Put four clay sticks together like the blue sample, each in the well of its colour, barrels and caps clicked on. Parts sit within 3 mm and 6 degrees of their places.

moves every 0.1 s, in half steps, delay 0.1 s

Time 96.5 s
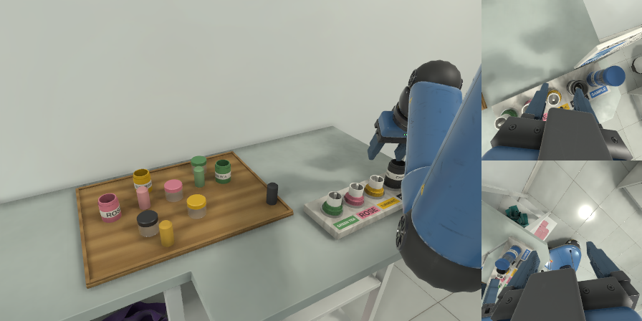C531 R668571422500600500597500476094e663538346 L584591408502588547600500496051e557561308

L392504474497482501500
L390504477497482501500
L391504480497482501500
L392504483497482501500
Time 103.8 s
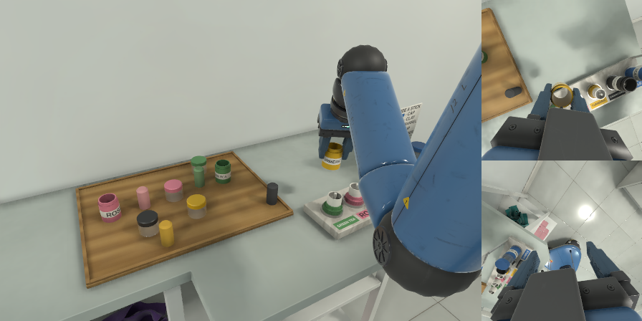C531 R668571422500600500597500476094e663538346 L561588404504593537599500488040e552562308

L606494497501522498500
L590500497501520498500
L571508498500516500500
L543518498500510500500
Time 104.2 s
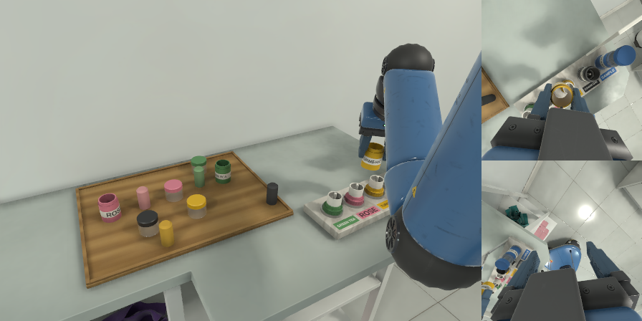C531 R668571422500600500597500476094e663538346 L579588404509593536597500474040e555561310

L520524498
L505522499
L500512500
hold
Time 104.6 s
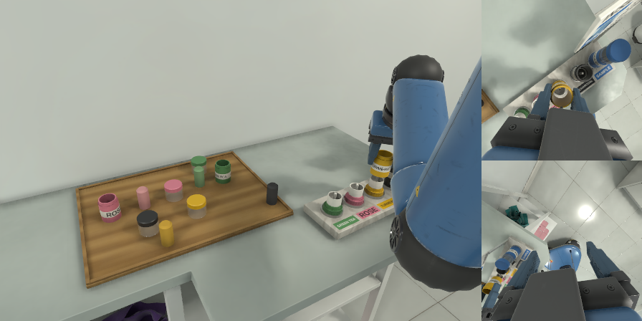C531 R668571422500600500597500476094e663538346 L584592403510593536596500472040e556561309

L500500500
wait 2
L500504500499500497490
L500512500
L498520499
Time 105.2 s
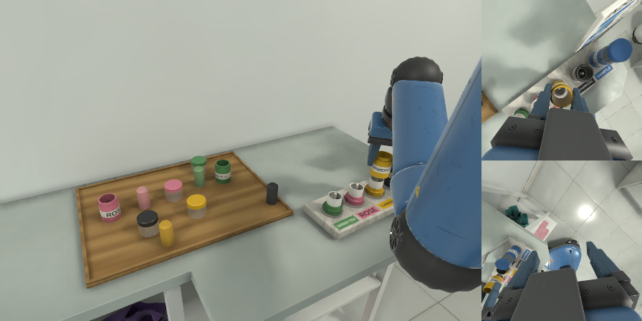C531 R668571422500600500597500476094e663538346 L584593404511593535596500472040e556561309

L498526499
L500528500
L500528500
L498530499
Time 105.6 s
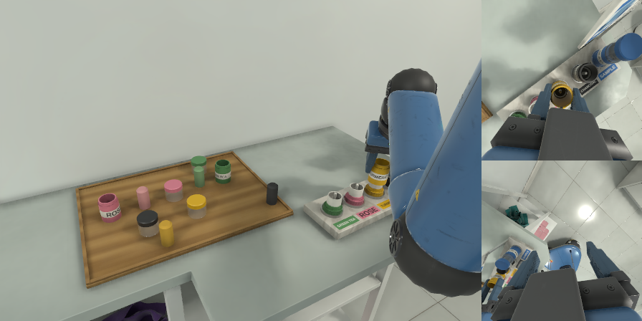C531 R668571422500600500597500476094e663538346 L584599404511593535596499472040e556562308

L498530499
L499530497497500501500
L499538497495500501500
L499534497
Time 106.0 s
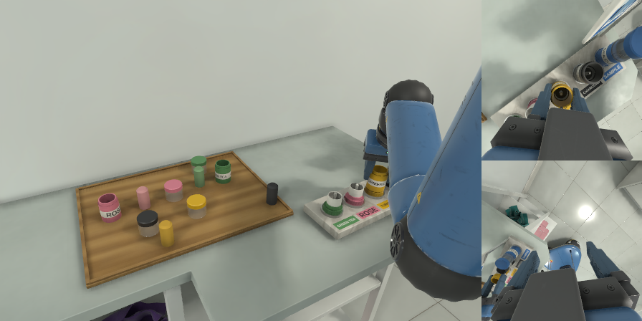C531 R668571421500600500597500476094e663538346 L584603404511593536596499472040e556561307

L499534497495500501500
hold
hold
hold
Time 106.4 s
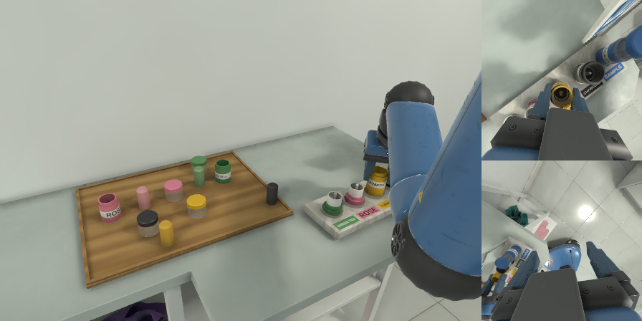C531 R668571421500600501597500476094e663538346 L584603404511593536596500472040e556561308

hold
L499520497497500501500
L498508499498500499500
L498500499498500499500
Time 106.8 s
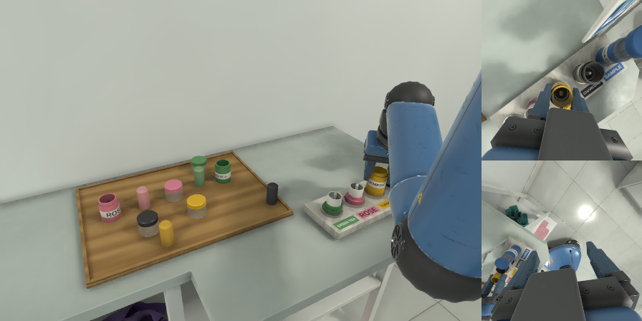C531 R668571421500600500597500476094e663538346 L584603404511593536596499472040e556562307

L498494499
L501492498
hold
hold
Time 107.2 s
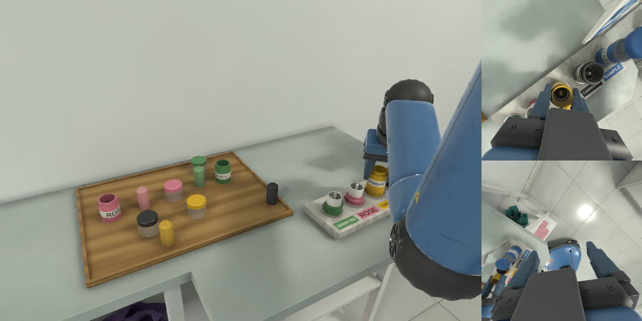C531 R668571422500600500597500476094e663538346 L584602404511593536596499472040e556562307

hold
hold
L499504502
L498508499500500500511
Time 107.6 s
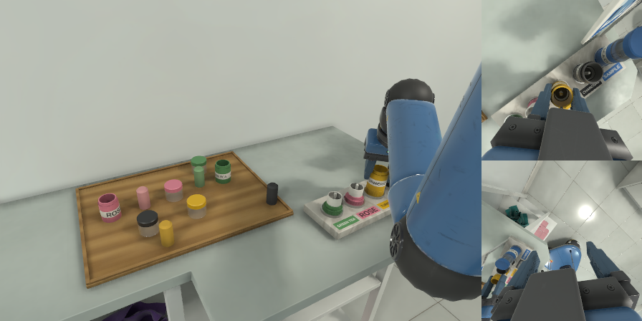C531 R668571422500600500597500476094e663538346 L584602404511593536596499472040e556562307

L498506499
hold
hold
hold
